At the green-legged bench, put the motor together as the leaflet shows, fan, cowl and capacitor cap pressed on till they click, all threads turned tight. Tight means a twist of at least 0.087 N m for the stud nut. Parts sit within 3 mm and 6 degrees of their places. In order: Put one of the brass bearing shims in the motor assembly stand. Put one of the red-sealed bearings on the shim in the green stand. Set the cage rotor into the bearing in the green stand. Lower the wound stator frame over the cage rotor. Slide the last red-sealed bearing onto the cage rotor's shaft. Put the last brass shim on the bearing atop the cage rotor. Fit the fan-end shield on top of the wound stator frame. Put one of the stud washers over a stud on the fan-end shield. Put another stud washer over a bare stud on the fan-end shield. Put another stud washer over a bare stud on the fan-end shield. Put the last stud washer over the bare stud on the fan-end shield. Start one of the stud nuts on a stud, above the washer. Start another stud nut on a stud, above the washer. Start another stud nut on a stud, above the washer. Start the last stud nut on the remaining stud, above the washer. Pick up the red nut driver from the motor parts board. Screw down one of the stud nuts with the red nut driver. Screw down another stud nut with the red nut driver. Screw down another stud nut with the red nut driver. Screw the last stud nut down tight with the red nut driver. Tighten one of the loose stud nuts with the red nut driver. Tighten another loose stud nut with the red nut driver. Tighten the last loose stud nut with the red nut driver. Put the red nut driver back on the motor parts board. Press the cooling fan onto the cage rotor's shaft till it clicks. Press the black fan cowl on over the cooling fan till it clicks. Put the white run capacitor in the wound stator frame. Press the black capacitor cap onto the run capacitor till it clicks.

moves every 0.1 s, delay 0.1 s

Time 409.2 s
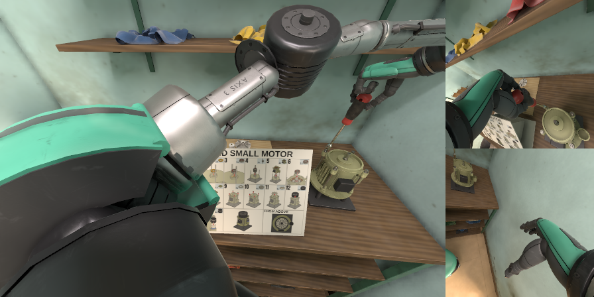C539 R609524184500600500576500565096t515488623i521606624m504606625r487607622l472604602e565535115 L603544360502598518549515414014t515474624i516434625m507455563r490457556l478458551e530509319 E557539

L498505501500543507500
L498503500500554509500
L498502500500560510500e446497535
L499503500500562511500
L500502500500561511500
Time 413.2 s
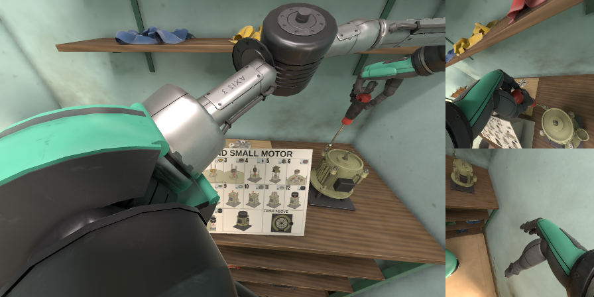C539 R609524184500600500576500565096t515488623i521606624m504606625r487607622l472604602e565535116 L603544360503598519549515414014t515474624i516434625m507455563r490457556l478458551e529508319 E557539

hold
L500502499500513502500
L500505499500528505500t506463484
L499505501500543508500e458488533
L498503501500554509500e450489535
L498502500500560510500
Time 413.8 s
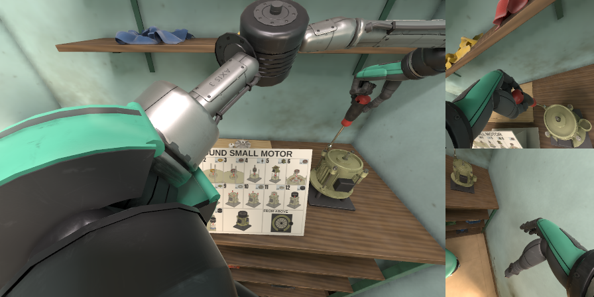C539 R609524184500600500576500565096t515488623i521606624m504606625r487607622l472604602e564535116 L603545360503598518517518403014t516474624i516434625m507455563r490457556l478458551e520506327 E557539

L499502499500561511500
L500501500500560511500e456510524
L501501500499559510500
L501501500499557509500
L501500501500554509500
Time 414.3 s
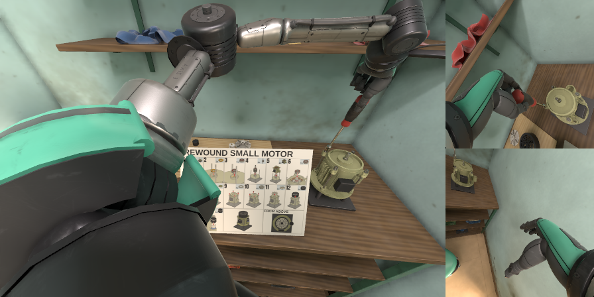C539 R609524184500600500576500565096t515488623i521606624m504606625r487607622l472604602e565535116 L603545360502599516422512438014t517474624i516434625m507455563r490457556l478458551e498507341 E557539

L500500502500552509500e503514504
L500499501499551509500
L501498500499550508500
L502499499499544507500
L501499499499535506500t503463484
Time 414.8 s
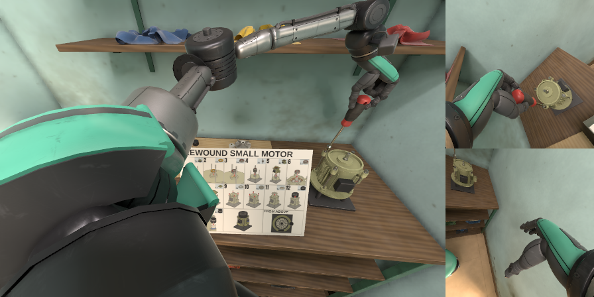C539 R609524184500600500576500565096t515488623i521606624m504606625r487607622l472604602e565535115 L603545360501599516403497524014t517474624i515434625m507455563r490457556l478458551e501515342 E557539

L500498499500517503500
L500496500500500500500
L499495501500483497500
L498495500500470495500
L498497500500459493500
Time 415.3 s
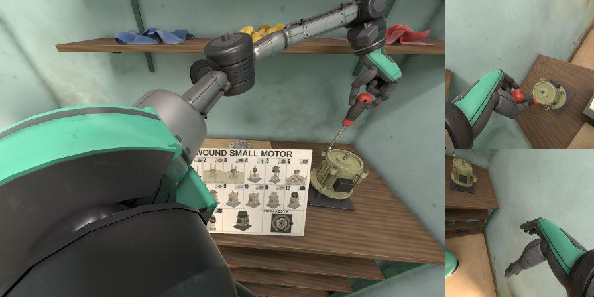C539 R609524184500600500576500565096t515488623i521606624m504606625r487607622l472604602e564535116 L604545360501599515410494544014t516474624i516434625m507455563r490457556l478458551e507516340 E557539

L499498500500452491500
L500500499499449490500
L500499499499448490500
L500499499500446490500
L500499500500442490500e520483487
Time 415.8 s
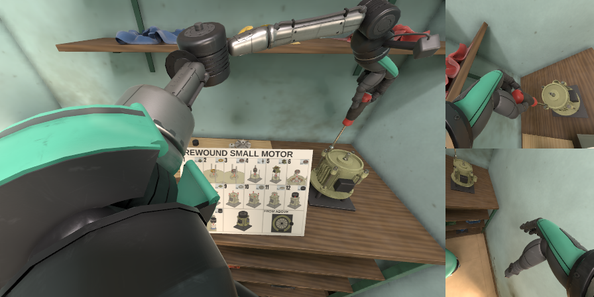C539 R609524184500600500576500565096t515488623i521606624m504606625r487607622l472604602e565535115 L603544360502599515407507465014t516474624i516434625m507455563r490457556l478458551e496512343 E557539

L500499500500440490500
L500498501500439490500
L500500500500439490500e550490469
L501500500500439490500
L500498499501444491500
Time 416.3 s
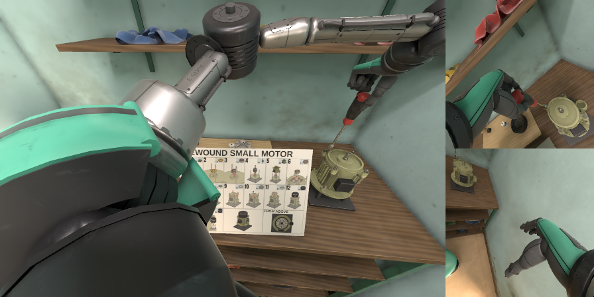C539 R609524184500600500576500565096t515488623i521606624m504606625r487607622l472604602e565535116 L603544360505599516484517403014t516474624i516434625m507455563r490457556l478458551e511506334 E557539

L500499498500454494500
L499500498500470496500
L499500499500486498500t502463484
L498500500500496500500
hold
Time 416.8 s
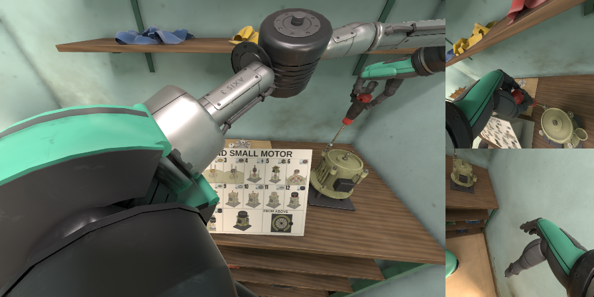C539 R609524184500600500576500565096t515488623i521606624m504606625r487607622l472604602e564535116 L603544360504598519549515414014t516474624i516434625m507455563r490457556l478458551e529509320 E557539

hold
L500503499500513503500e487493511
L500505499500528506500
L499505501499544509500
L498503501499554510500t506463484e449492536
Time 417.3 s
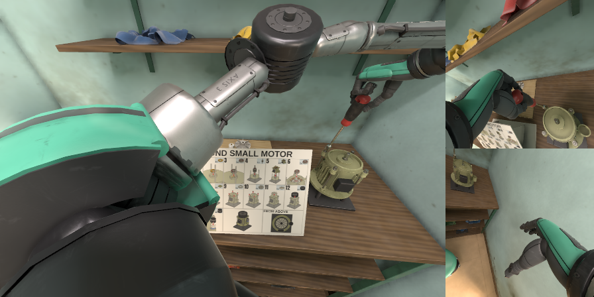C539 R609524184500600500576500565096t515488623i521606624m504606625r487607622l472604602e564535116 L603545360503598519533517407014t513473624i516434625m507455563r490457556l478458551e524508324 E557539

L498502501500560510500
L499502500500562510500e448502530
L500502499499562511500
L501502500499561511500
L501502500500558510500e477517514
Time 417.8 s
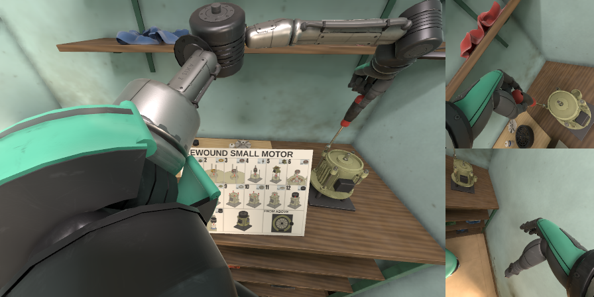C539 R609524184500600500576500565096t515488623i521606624m504606625r487607622l472604602e565535116 L603546360502599517436514424014t514474624i516434625m507455563r490457556l478458551e501507340 E557539

L501502502500554509500
L500501502500552509500
L500501502499551509500t507463484
L501501501499550509500
L502501501499544508500e533506487
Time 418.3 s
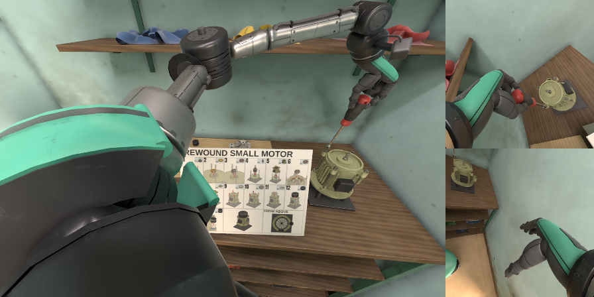C539 R609524184500600500576500565096t515488623i521606624m504606625r487607622l472604602e565535116 L603545360501599517400500509014t514474624i516434625m507455563r490457556l478458551e498515343 E557539

L501500500499533506500
L500498499500515502500
L500496499500498499500
L499494500500481497500
L498495501499469495500
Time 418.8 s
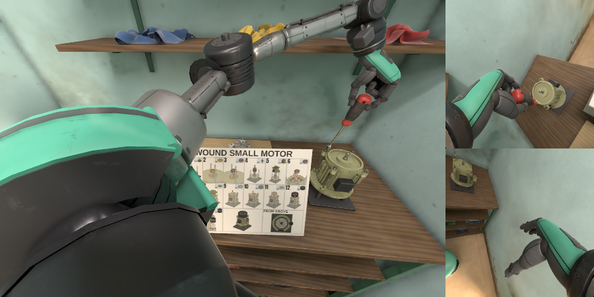C539 R609524184500600500576500565096t515488623i521606624m504606625r487607622l472604602e564535116 L603545360501599516415493551014t515474624i516434625m507455563r490457556l478458551e507516340 E557539

L498497500499458493500
L499499500500452491500e472486506
L500499499500449490500
L500499499500448490500
L500500499500445490500e508481490
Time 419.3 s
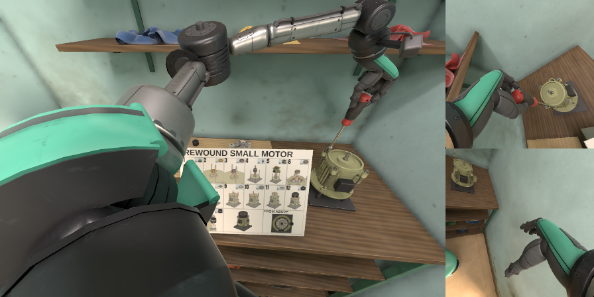C539 R609524184500600500576500565096t515488623i521606624m504606625r487607622l472604602e565535115 L603544360502599516402505481014t516474624i516434625m507455563r490457556l478458551e496511343 E557539

L501500500500442490500
L501499500500440490500
L501498501500439490500e544489474
L500498500500439490500
L500498500501439490500
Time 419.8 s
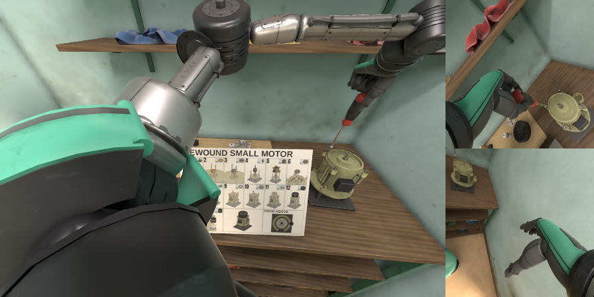C539 R609524184500600500576500565096t515488623i521606624m504606625r487607622l472604602e565535115 L603544360503599516465516408014t516474624i516434625m507455563r490457556l478458551e507504335 E557539

L500499499500445492500
L500499498500456493500e544511465
L499500498500471496500
hold
hold
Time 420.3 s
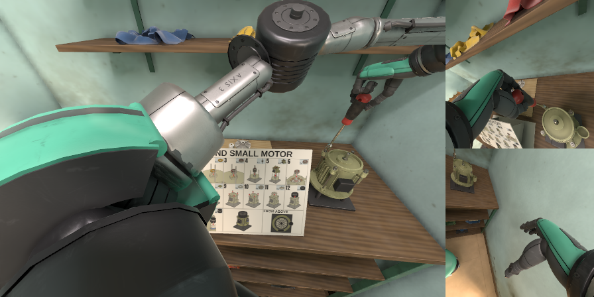C539 R609524184500600500576500565096t515488623i521606624m504606625r487607622l472604602e564535116 L603544360503598518547515413014t516474624i516434625m507455563r490457556l478458551e528508320 E557539

hold
L499499500500500500500
hold
L501500500500503501500
L501502500500514503500
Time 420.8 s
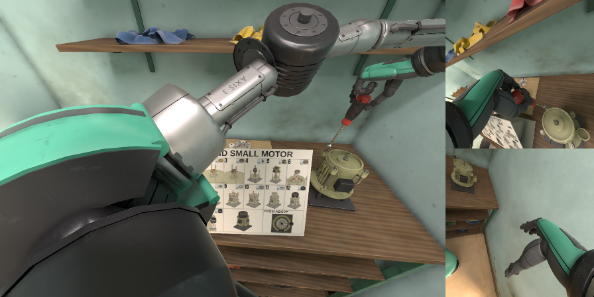C539 R609524184500600500576500565096t515488623i521606624m504606625r487607622l472604602e565535115 L603544360503598518550515415014t516474624i516434625m507455563r490457556l478458551e530508319 E557539

L501504501500528505500
L499504501500544507500e457487534
L498503501500555509500e448489536
L498502500500561510500
L499502499500562511500
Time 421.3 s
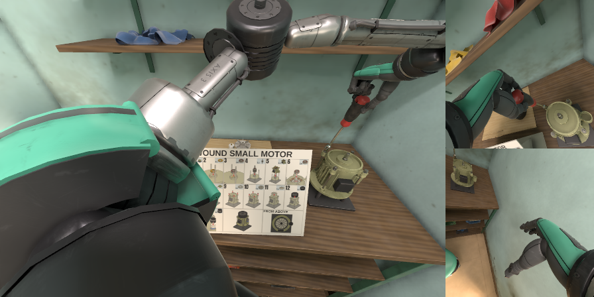C539 R609524184500600500576500565096t515488623i521606624m504606625r487607622l472604602e564535115 L604546360503598518495518402014t516474624i516434625m507455563r490457556l478458551e515504331 E557539

L501500499500561510500e456510525
L501500499499559510500
L501499500499556509500
L500499500500553509500
L500499500500552508500
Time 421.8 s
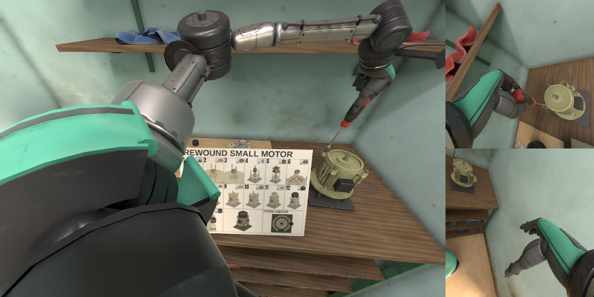C539 R609524184500600500576500565096t515488623i521606624m504606625r487607622l472604602e564535115 L604546360502599516410509456014t516474624i516434625m507455563r490457556l478458551e496509342 E557539

L501499500499552509500e516513498
L501498501499549508500
L502498500499543507500e535513489
L501499499500533505500
L500499499500516503500
